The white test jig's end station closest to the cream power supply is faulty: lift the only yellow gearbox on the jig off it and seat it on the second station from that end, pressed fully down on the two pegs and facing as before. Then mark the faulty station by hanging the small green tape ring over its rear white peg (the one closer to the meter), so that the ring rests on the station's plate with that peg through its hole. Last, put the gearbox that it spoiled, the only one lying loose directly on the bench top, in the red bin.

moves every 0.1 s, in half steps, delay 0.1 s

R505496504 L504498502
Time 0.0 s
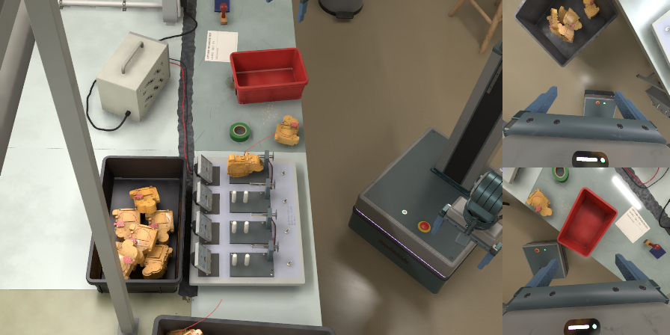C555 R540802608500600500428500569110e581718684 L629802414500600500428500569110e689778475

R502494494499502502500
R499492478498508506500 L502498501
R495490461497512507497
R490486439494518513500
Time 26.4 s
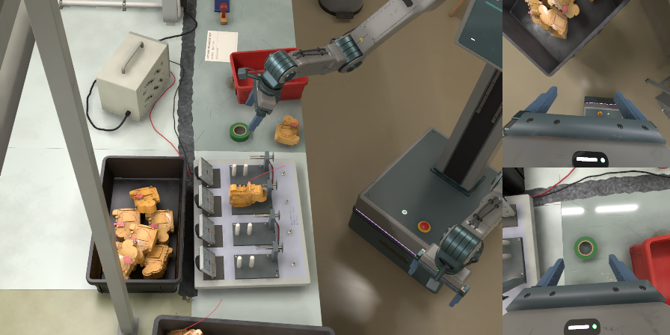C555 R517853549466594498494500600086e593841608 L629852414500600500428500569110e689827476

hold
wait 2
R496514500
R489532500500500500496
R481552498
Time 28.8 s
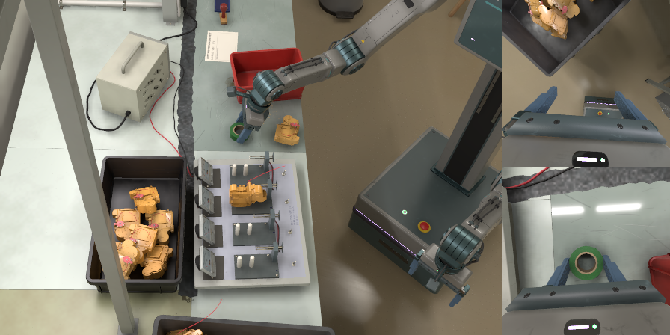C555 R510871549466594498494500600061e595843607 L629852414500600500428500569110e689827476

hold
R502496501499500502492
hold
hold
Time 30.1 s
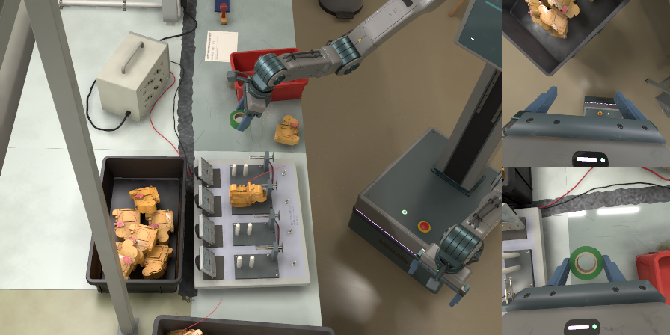C555 R509850543466594497494500600061e589837600 L630852414500600500428500569110e689827476

R487478379
R486488376
R488494377
R488496382
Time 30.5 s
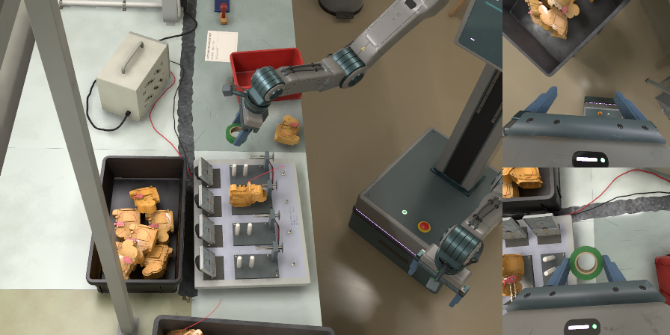C555 R506845523466594498494500600061e588829579 L629852414500600500428500569110e689827476

R490496402
R492496427
R498498460
R500498485500500500500 L501496503
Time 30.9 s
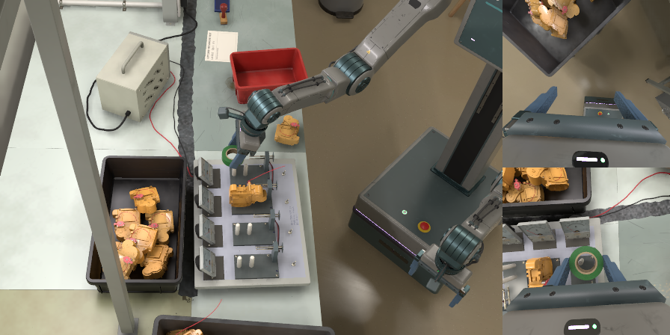C555 R504845504466594498494500600061e589817562 L630852414500600500428500569110e689828476

hold
hold
hold
hold
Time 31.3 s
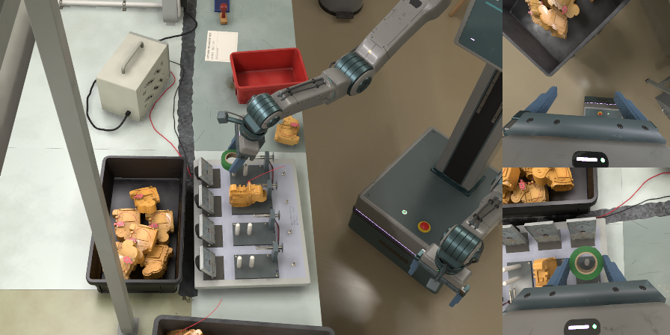C555 R504845502466594498494500600061e588816562 L630852414500600500428500569110e689828476

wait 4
R501510503
R501524503
R501540503
R501546503
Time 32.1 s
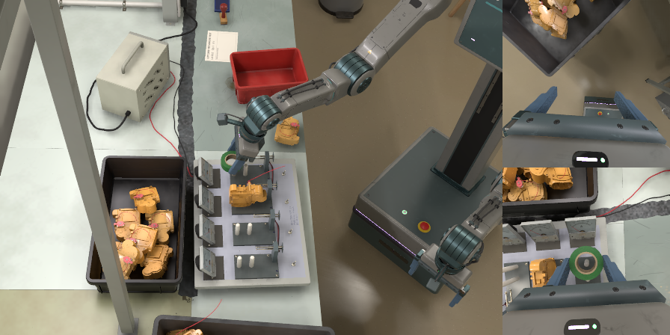C555 R504848503466594498494500600061e589817562 L629852414500600500428500569110e689827476

R502546501
R502542501
R504536502
R504528502
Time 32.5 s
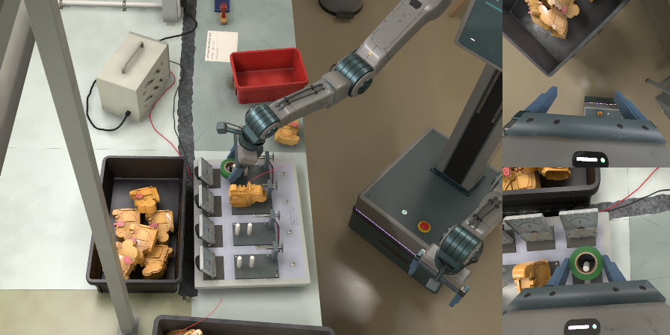C555 R504857503466594498494500600061e590819563 L629852414500600500428500569110e689827476

R504516502
hold
R501498503
hold
hold
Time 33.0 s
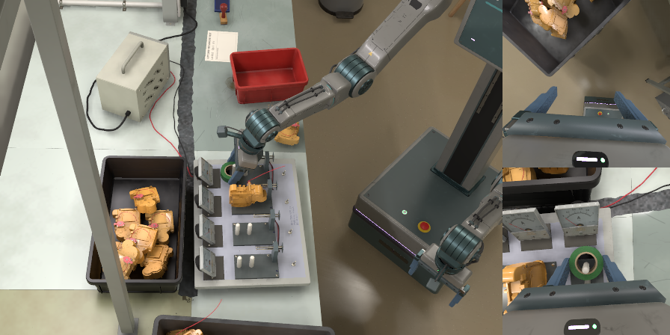C555 R504860503466594498494500600061e590820563 L630852414500600500428500569110e689827476

R502498501500500500519
hold
hold
hold
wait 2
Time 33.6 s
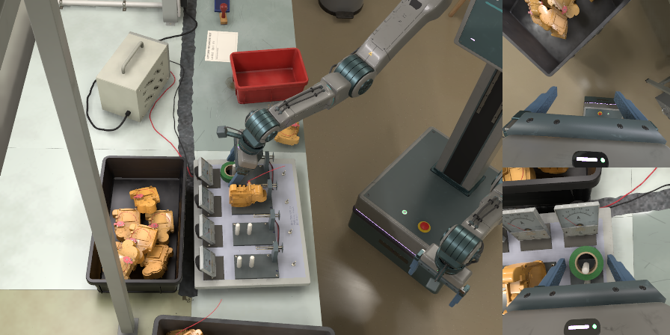C555 R504860503466594498494500600080e590820564 L629852414500600500428500569110e689827476

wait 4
R502496501
hold
hold
R502472501
R502444501
R505406504
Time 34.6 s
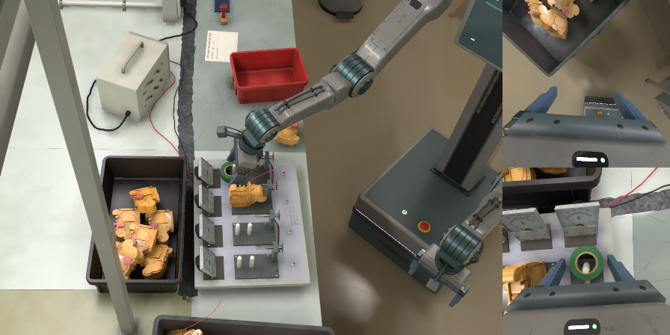C555 R504858503466594498494500600080e590819563 L629852414500600500428500569110e689827476

R510390513500498500503
R520406524500486500500
R531440535501472498504
R542478549503462497500
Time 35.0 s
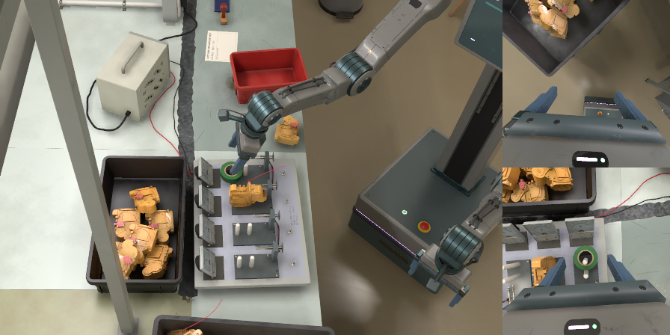C555 R505842504466594497492500600080e589818564 L630852414500600500428500569110e689827476

R547498557503458497500
R550506561503456497500
R553508560502454496505
R554510562502454496500
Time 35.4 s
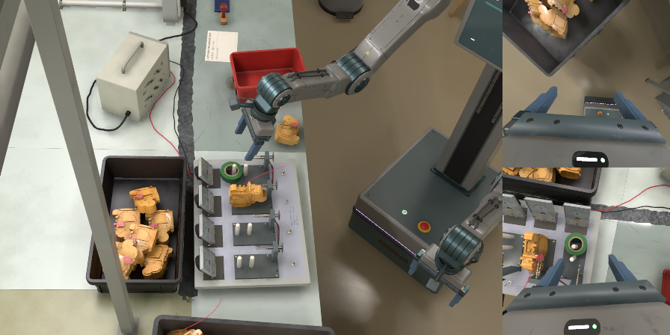C555 R513840513469594491468499595084e591828573 L629852414500600500428500569110e689827476

R554512562502454496500
R554512562503454497500
R554510562503454497504
R554510562503454497500
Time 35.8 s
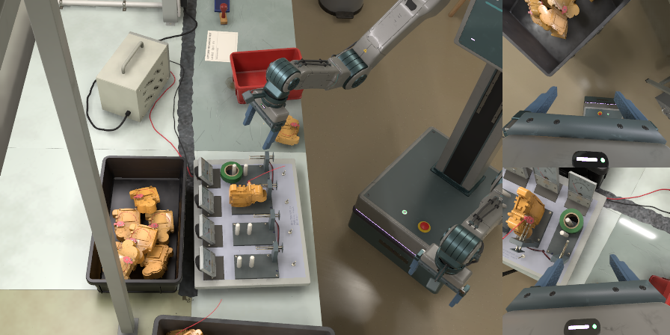C555 R522842524474595483443498582089e592836587 L629852414500600500428500569110e689827476

R555510563502456496500
R554510562502456496500
R554510562502456496504
R554508562502454496500
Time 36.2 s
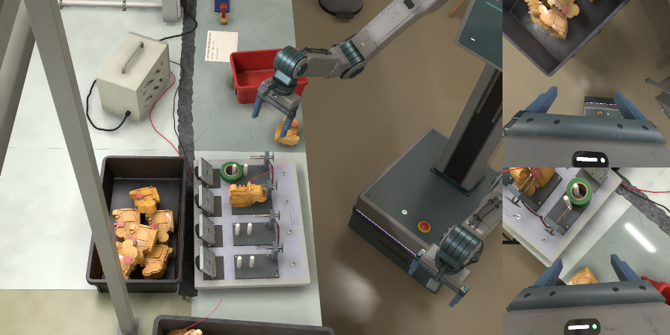C555 R532845536481596478420498560096e594841607 L629852414500600500428500569110e689827476

R555510563502454496500
R555508563503454497500
R552508562503456499503
R543506551501464498500
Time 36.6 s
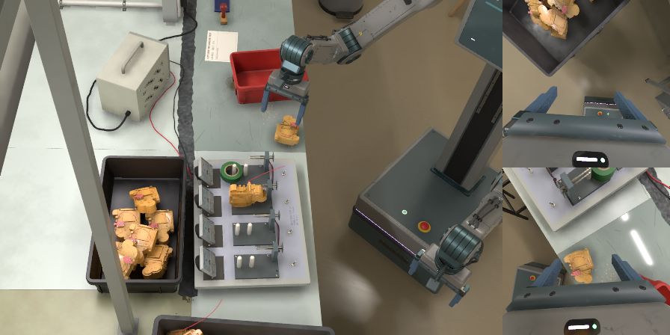C555 R541847547490596475407499536100e594842624 L629852414500600500428500569110e689827476

R533506538501474498500
R521502522501486498500
hold
L503498499
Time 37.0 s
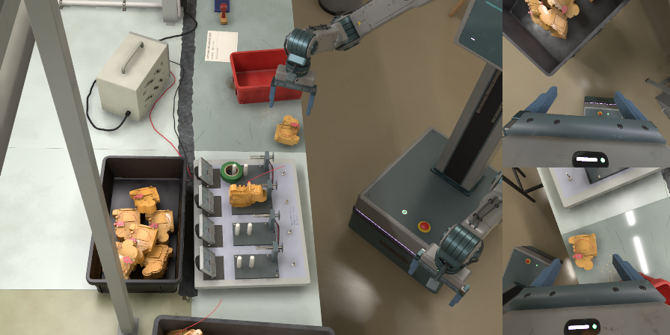C555 R547848554494596474402500521100e594840633 L629852414500600500428500569110e689827476

hold
hold
R501516494500498500497
R499538487500498500494
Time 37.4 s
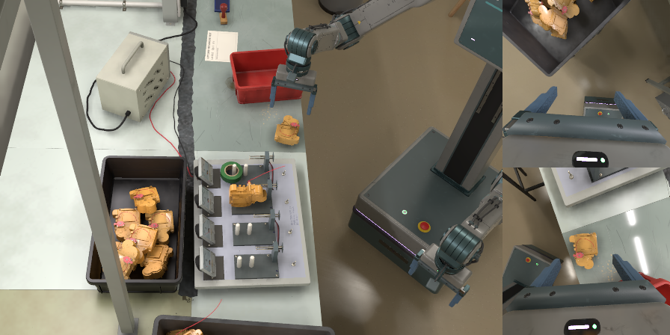C555 R547849553494596474402500521100e594841632 L629852414500600500428500569110e689827476

R499566478
R499580473500498500500
R500580474
R501572478
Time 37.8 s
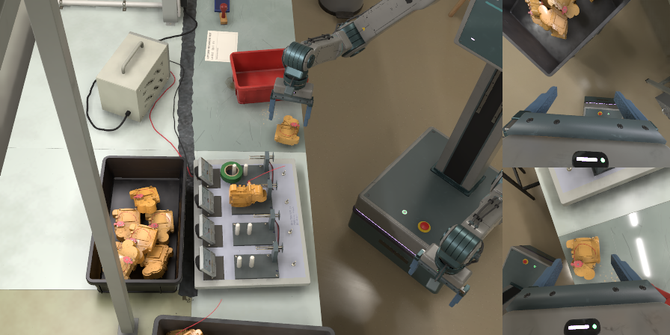C555 R546860550495597474402500519094e599845629 L629852414500600500428500569110e689827476

R500556485
R500542489
R501522494
R501510498
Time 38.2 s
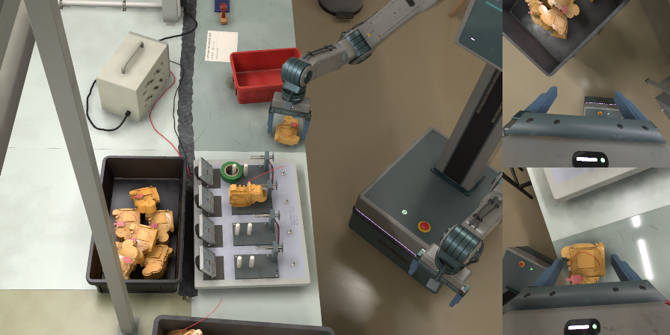C555 R546871547495597474402500519094e605849625 L629852414500600500428500569110e689827476

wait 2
R503496499
R503496499500500500460
R503496499500500500460
R502496501500500500460
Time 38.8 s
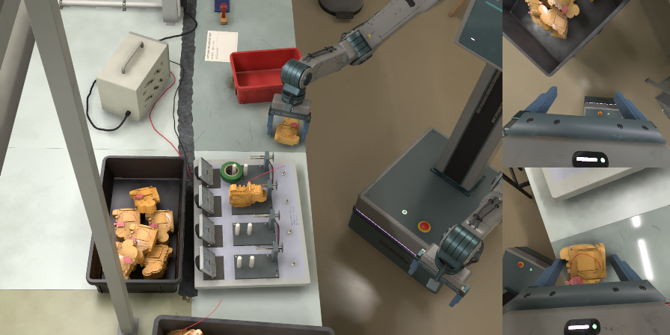C555 R546871547495597474402500519094e605849625 L630852414500600500428500569110e689827476

hold
hold
R502496501500500500460
R502496501500500500490
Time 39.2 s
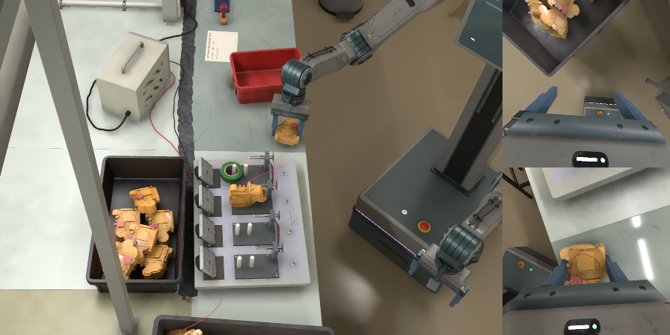C555 R546871547495597474402500519064e605849625 L629852414500600500428500569110e689827476

R502496501500500500490
R502496501500500500490
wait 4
R502476501499498502500
R502452501499496502500
R502418501500494500500
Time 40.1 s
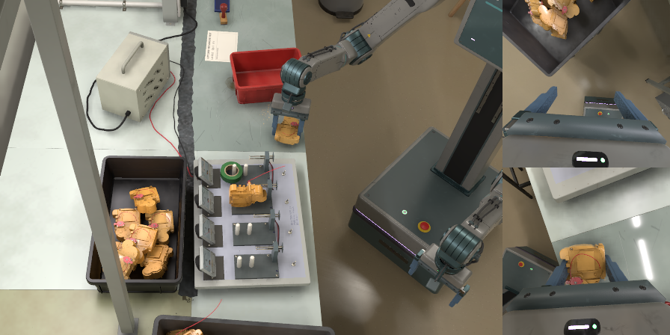C555 R546869547495596474402500519064e604849625 L629852414500600500428500569110e689827476

R500398504500492500500
R495388522500488500500
R487396545500486500500
R479422574500482500500
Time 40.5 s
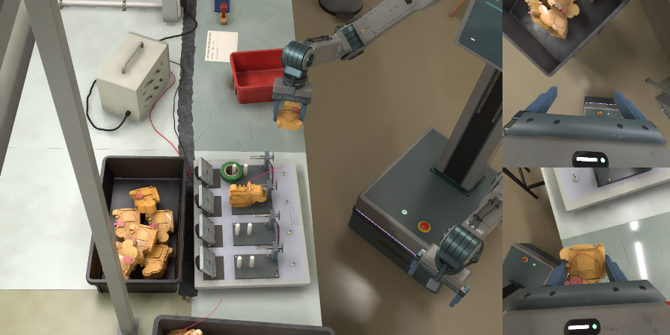C555 R545853548496596474401500513064e597844625 L629852414500600500428500569110e689827476

R471452597500480500500
R467478610500478500500
R465490616500480500500
R465496616500480500500
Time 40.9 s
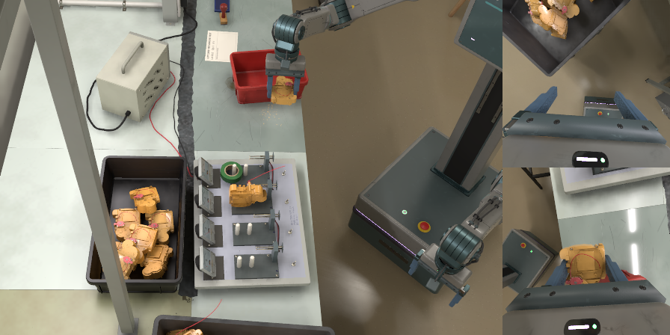C555 R539845568500596474400500499064e586826651 L629852414500600500428500569110e689827476

R465498616500480500500
R466498614500480500500
R468498608500482500500
R474498589500486500500
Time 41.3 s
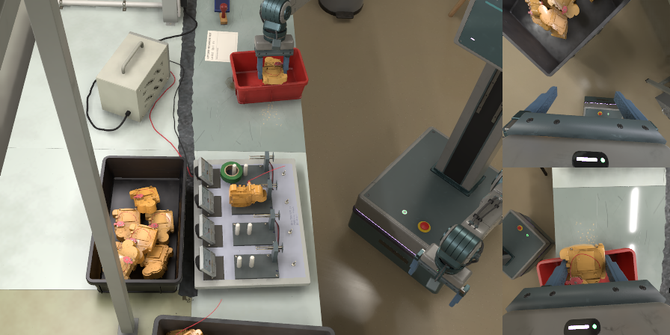C555 R533845585503596474401500489064e584809670 L629852414500600500428500569110e689827475

R480498566502490501500
R490496537502494501500
hold
R502496505
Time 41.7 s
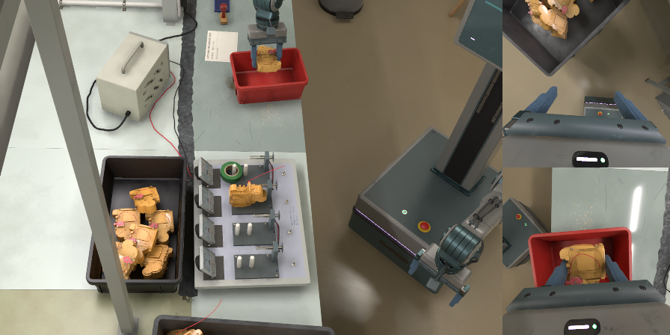C555 R529845596505597474402500483064e583788681 L629852414500600500428500569110e689827475

hold
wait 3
R506496502
hold
hold
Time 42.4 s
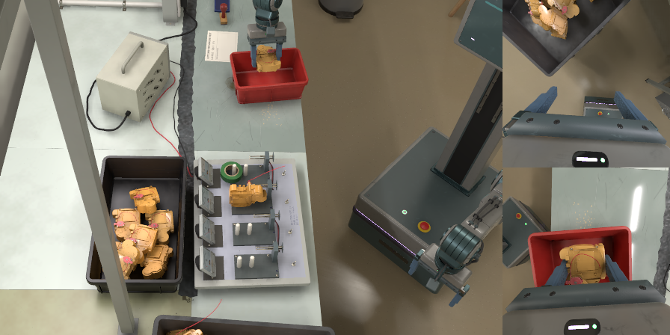C555 R529845596505597475402500483064e583788682 L629852414500600500428500569110e689827475

hold
R502520501
R501546503
R500578504
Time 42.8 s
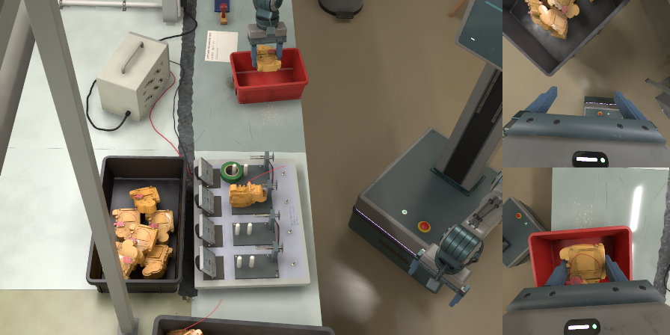C555 R529847596505597475402500483064e584792681 L630852414500600500428500569110e689827475

R500592504
R501588503
R502572501
R504554502
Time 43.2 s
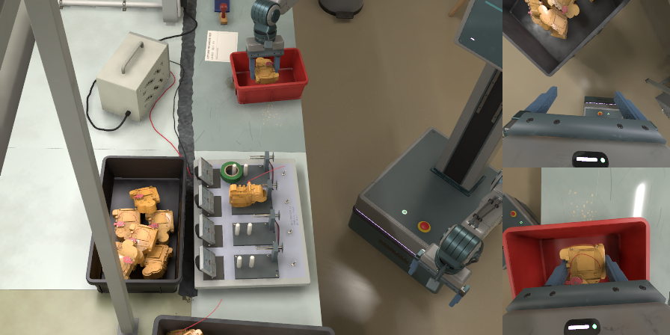C555 R529863597505597474402500483064e589807677 L629852414500600500428500569110e689827475

R504540502
R504522502
R502508501
hold
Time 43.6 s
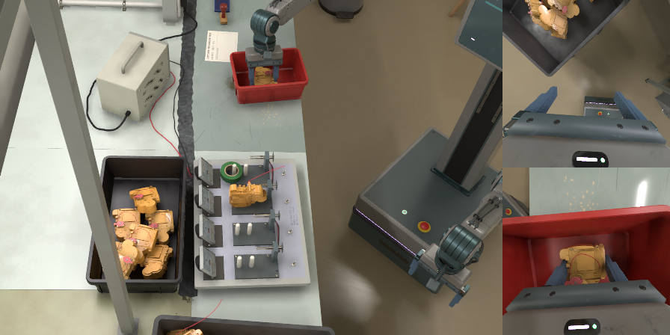C555 R529870597505597474402500483064e590811675 L629852414500600500428500569110e689827475

hold
R503498499500500500511
hold
hold
hold
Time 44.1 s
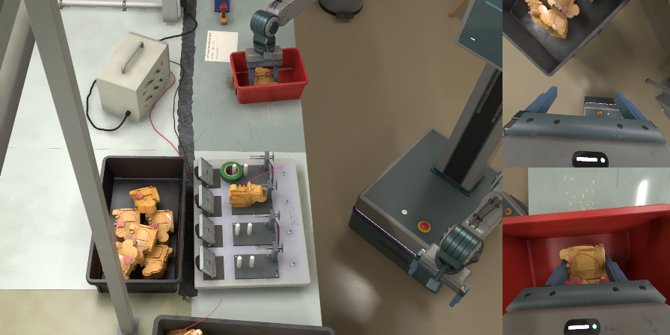C555 R529870597505597475402500483065e590812675 L629852414500600500428500569110e689827476

hold
R502496501
R502492501
R502474501
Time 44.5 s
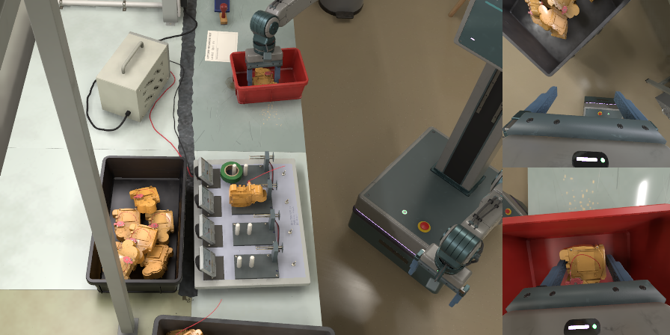C555 R529870597505597475402500483075e590812675 L629852414500600500428500569110e689827475

R502450501
R502418501
R504396502
R504382502
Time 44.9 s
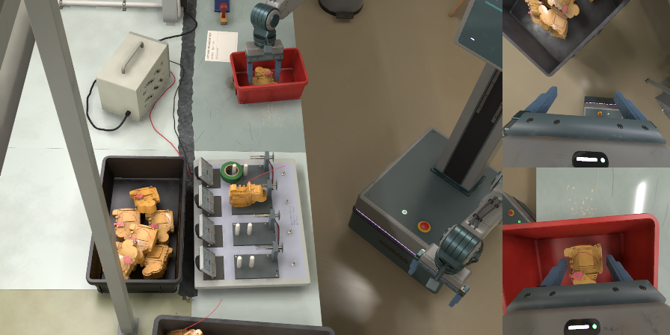C555 R529859597504597475401500483075e587802679 L629852414500600500428500569110e689827475

R504382502
R504400502
R504426500
R504458500
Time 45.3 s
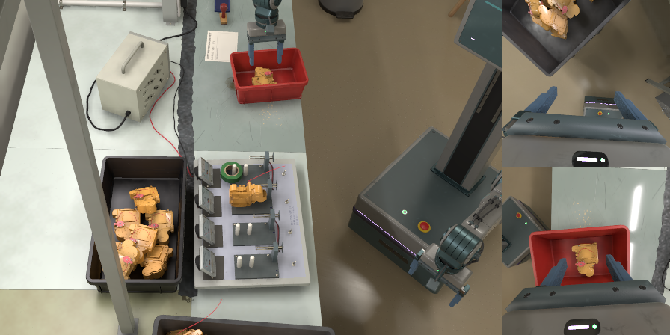C555 R529841597504597475402500483075e582783682 L630852414500600500428500569110e689827475

R504480502
hold
hold
hold
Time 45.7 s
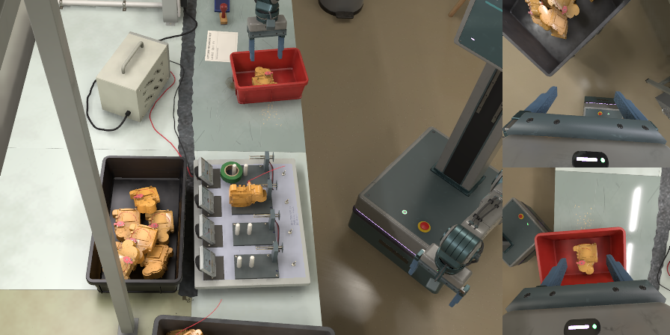C555 R529839597505597475402500483075e582780683 L629852414500600500428500569110e689827475

R504496502
hold
hold
hold
hold
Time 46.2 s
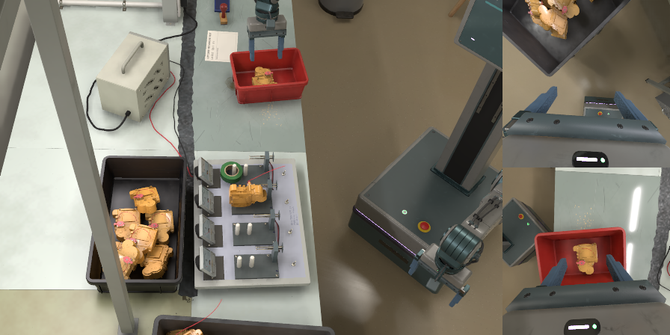C555 R529839597505597475402500483075e582780683 L629852414500600500428500569110e689827475

hold
hold
hold
hold
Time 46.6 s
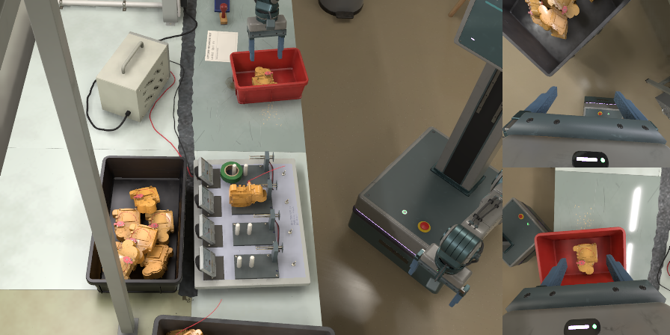C555 R529839597505597475402500483075e582780683 L629852414500600500428500569110e689827475

hold
hold
hold
hold
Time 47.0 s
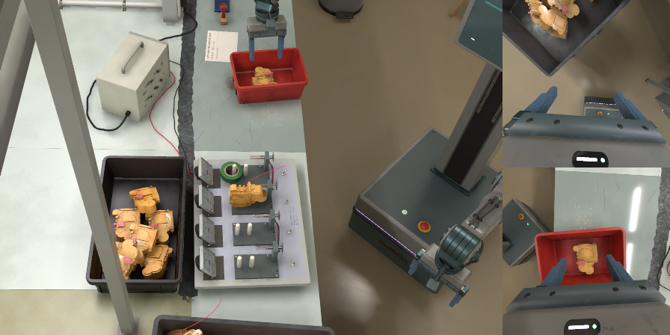C555 R529839597505597475402500483075e582780683 L629852414500600500428500569110e689827475

done
